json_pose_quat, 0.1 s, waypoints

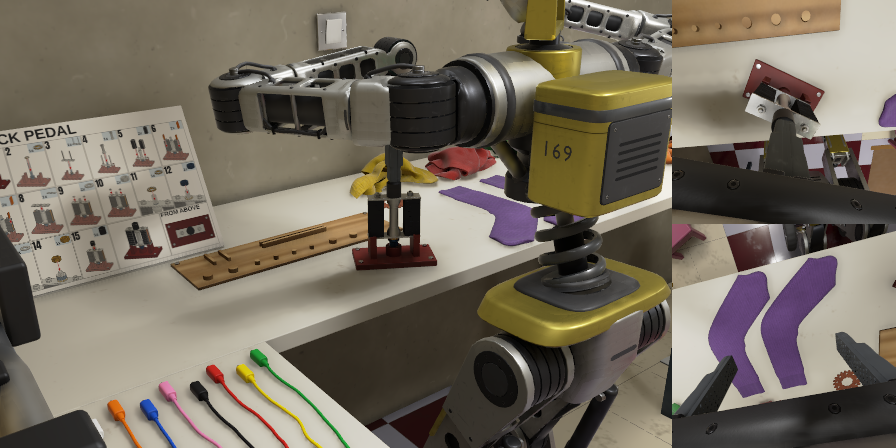R 298 -291 1053, 0 0 -100, 0 100 0, 110. L 307 55 988, 0 0 -100, -32 -95 0, 0. Base. Camera -619 805 1347, 78 -52 -36, -57 -82 -3
{"right": {"position": [0.298, -0.291, 1.053], "rotation": [0.001, 0.000, 1.000, 0.000], "gripper": 0.110}, "left": {"position": [0.307, 0.055, 0.988], "rotation": [0.001, 0.987, -0.161, 0.003], "gripper": 0.000}, "base": [0.000, 0.000, 0.000]}

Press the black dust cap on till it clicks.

{"right": {"position": [0.300, -0.292, 1.052], "rotation": [0.000, 0.000, 1.000, 0.000]}, "left": {"position": [0.308, 0.055, 0.971], "rotation": [0.000, 0.987, -0.161, 0.000]}}
